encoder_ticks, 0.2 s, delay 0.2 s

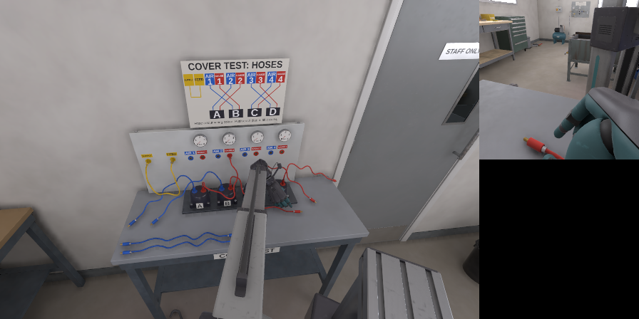R joints 73 79 275 137 110 -8, 92 -686 908, -52 -31 -79, -56 83 4, 9, tips 15 28 122, 15 67 123, 7 36 87, -9 32 78, -18 32 71. Torso joints 699. Base. Head -64 35. Camera -9 89 1696, 35 -74 -58, -90 -43 0
2876,2947,275,3606,3295,1960,9,15,28,122,15,67,123,7,36,87,-9,32,78,-18,32,71,699,0,0,2048,1316,2449

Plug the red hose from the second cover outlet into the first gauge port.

2885,2938,279,3607,3294,1974,8,15,29,122,15,67,123,7,36,87,-9,31,77,-18,32,71,699,0,0,2048,1316,2449
